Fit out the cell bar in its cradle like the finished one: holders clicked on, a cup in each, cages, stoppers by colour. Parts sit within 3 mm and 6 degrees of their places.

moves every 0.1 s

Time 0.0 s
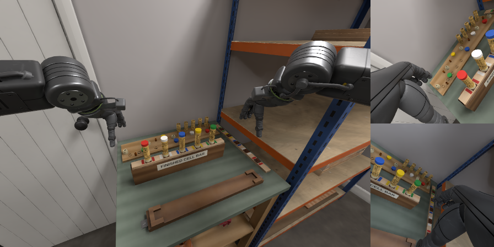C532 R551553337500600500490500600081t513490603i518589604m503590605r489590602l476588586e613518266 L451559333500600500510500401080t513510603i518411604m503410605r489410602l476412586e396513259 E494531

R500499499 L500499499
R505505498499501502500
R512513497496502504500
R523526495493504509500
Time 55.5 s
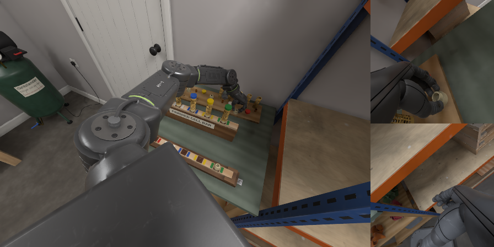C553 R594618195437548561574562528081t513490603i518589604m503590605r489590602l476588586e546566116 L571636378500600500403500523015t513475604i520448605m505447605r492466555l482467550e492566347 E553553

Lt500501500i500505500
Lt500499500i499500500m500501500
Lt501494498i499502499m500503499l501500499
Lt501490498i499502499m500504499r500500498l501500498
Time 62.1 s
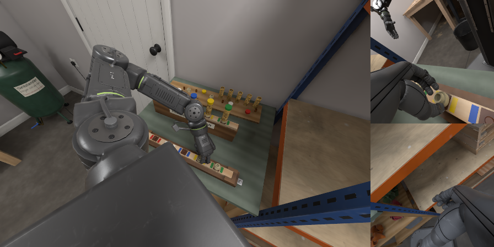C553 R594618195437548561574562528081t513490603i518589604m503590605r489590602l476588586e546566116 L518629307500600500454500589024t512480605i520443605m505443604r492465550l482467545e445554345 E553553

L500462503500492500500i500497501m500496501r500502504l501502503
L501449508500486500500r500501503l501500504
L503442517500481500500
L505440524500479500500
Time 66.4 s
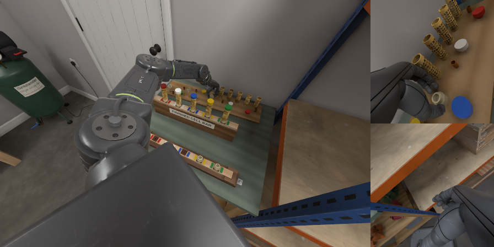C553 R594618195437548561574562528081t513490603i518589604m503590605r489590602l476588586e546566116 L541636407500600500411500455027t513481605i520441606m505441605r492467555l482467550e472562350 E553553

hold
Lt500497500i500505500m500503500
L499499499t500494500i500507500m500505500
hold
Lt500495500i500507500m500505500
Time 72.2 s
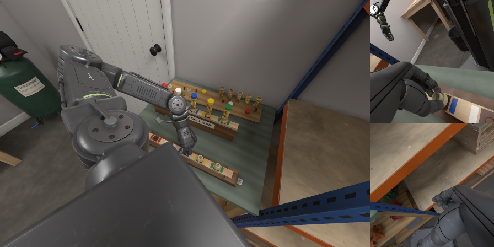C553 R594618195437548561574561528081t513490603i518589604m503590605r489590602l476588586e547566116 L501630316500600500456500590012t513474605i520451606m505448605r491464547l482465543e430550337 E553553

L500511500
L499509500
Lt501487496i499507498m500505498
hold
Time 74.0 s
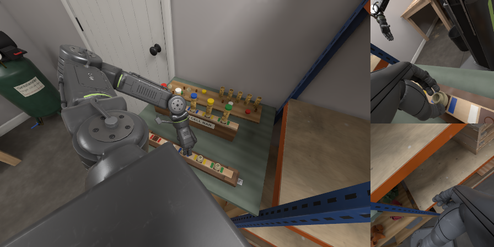C553 R594618195437548561574562528081t513490603i518589604m503590605r489590602l476588586e547566116 L501630315499600500455500590021t512480605i520447605m505445604r491464548l481465544e430550337 E553553

L500489500500499500500t500501500i500493500m500495501r500501503
L500477501500496500500r500502505l501502505
L500460504500490500500r500501504e477495481
L500447510500484500500e470496474
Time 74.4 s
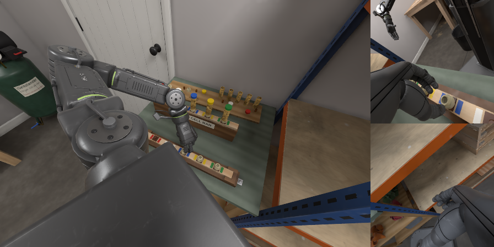C553 R594618195437548561574562528081t513490603i518589604m503590605r489590602l476588586e546566116 L501621316499600500450500586028t513481605i520441605m505441605r492466554l482467549e426548334 E553553

L500440519500479500500
L501440527500477500500r500500501l500500501
L502444537500476500500r500500501
L503448544500476500500
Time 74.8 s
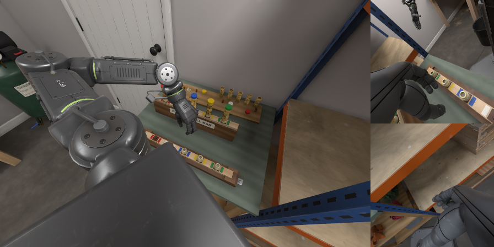C553 R594618195437548561574561528081t513490603i518589604m503590605r489590602l476588586e547566116 L502602326500600500429499570028t513482605i520441605m505441605r492466555l482467550e418548326 E553553

L503454552500476500500t500499500
L503460557500476500500
L504467561500476500500
L504472564500476500500
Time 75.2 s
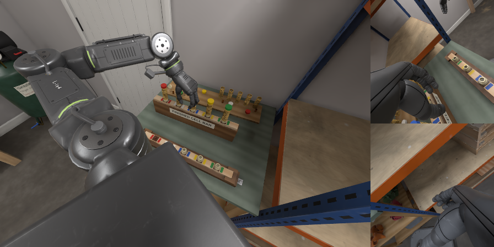C553 R594618195437548561574561528081t513490603i518589604m503590605r489590602l476588586e547566116 L503588345499600500412500547027t513481605i520441605m505441605r492466555l482467550e418547326 E553553

L505479566501476500500
L504485568501476500500
L504494569501476500500
L504501569501476499500
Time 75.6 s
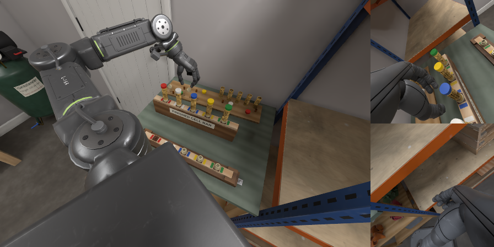C553 R594618195437548561574561528081t513490603i518589604m503590605r489590602l476588586e547566116 L504584368499600499402500521027t513481605i520441605m505441605r492466555l482467550e423547331 E553553

L504511568501476500500
L504519566501476500500
L504527564501476500500
L504532562502476500500
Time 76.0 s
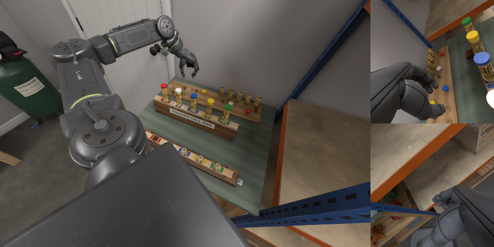C553 R594618195437548561574561528081t513490603i518589604m503590605r489590602l476588586e547566116 L506590391500600498400500494027t513481605i520441605m505441605r492466555l482467550e431547338 E553553

L504537559502476500500
L503540556502476500500
L503545553502475500500
L502547550501476501500e537508517
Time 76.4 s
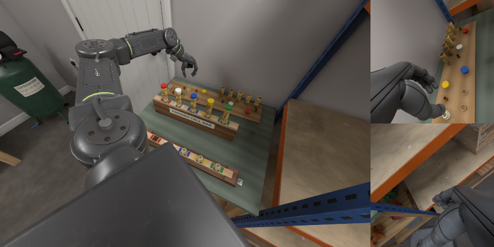C553 R594618195437548561574561528081t513490603i518589604m503590605r489590602l476588586e547566116 L507604410500600499406500466027t513481605i520441605m505441605r492466555l482467550e442549344 E553553

L502550545501476501500
L502549538502478501500
L501545527502482500500
L500536516502486500500
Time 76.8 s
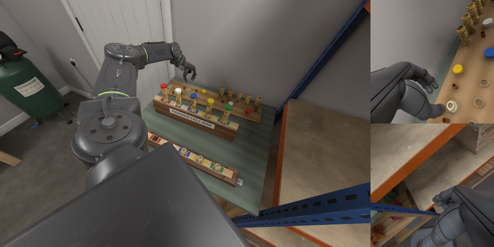C553 R594618195437548561574562528081t513490603i518589604m503590605r489590602l476588586e546566115 L508620422500600499417500445027t513481605i520441605m505441605r492466555l482467550e454553348 E553553

L499522507
hold
L499503500
hold
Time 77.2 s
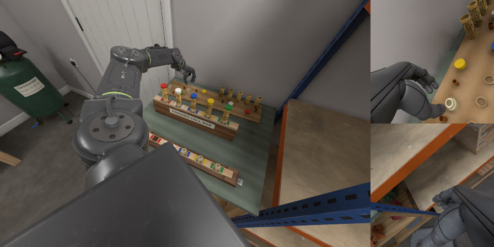C553 R594618195437548561574561528081t513490603i518589604m503590605r489590602l476588586e546566116 L508624423500600500420500441027t513481605i520441605m505441605r492466555l482467550e457556349 E553553

hold
L500511499500499500500
L500522499
L500528499
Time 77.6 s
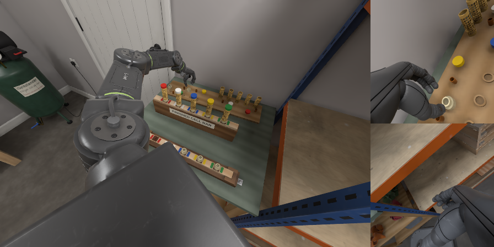C553 R594618195437548561574562528081t513490603i518589604m503590605r489590602l476588586e547566116 L508629423500600500420500440027t513481605i520441605m505441605r492466555l482467550e458557349 E553553

L500526499
L500519499
L500512499
L499506499
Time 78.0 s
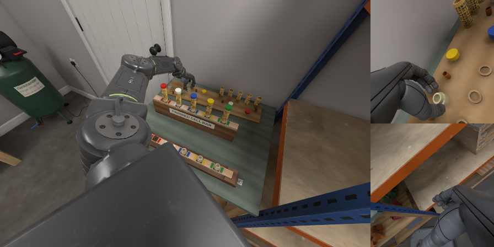C553 R594618195437548561574562528081t513490603i518589604m503590605r489590602l476588586e546566116 L508635423500600500420500440027t513481605i520441605m505441605r492466555l482467550e462562348 E553553

hold
hold
Lt500496500i500502500m500503500
Lt500494500i500505500m500506500
Lt500494500
